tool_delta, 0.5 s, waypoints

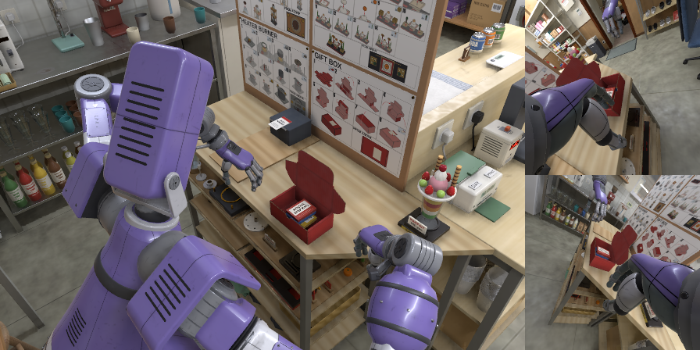R 200 813 609, -5 99 16, -28 -17 95, 25, tips 15 27 124, 24 67 126, 7 67 126, -10 40 66. L -112 812 895, 0 100 0, -95 0 32, 68, tips 15 -5 125, 21 -88 126, 4 -88 125, -13 -89 121. Base. Camera 1800, -4 66 75, 100 6 0

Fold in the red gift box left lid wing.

R500501500t500500501m500500500r500500500 L499500500500500500499t500500500i500500500m500500500r500500500 B501490513
